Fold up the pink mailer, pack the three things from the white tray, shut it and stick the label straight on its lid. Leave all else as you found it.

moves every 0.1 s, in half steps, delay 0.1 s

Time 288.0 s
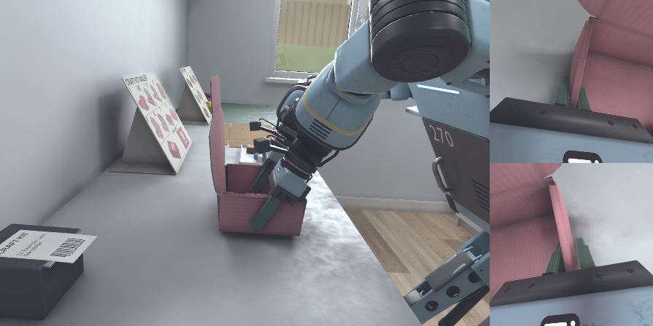C515 R509581484453588499500502600024e554524559 L509578425451587498501502600009e545488362

R497534508509506505500
R496534511512508507500
R497534509512508509500
hold
hold
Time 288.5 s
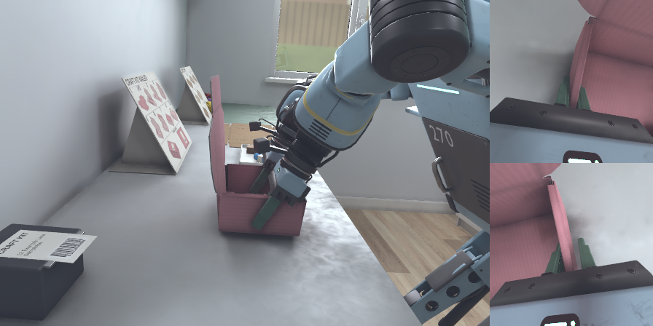C515 R509581484453588501502499600026e554524558 L509578425451587498501502600009e545488362

R495518507506504506500
R496502505504504508500
R495484502503502510500e496490499
R496474499499500508500
R496478499
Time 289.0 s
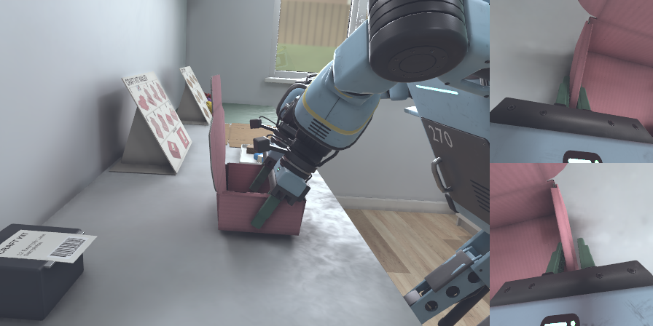C515 R508579484452588501501500600025e554523559 L509578426450587499501502600009e545488362

hold
hold
hold
R497456503500500494500 L500500500500502500516
R495414509501500485503 L500494500
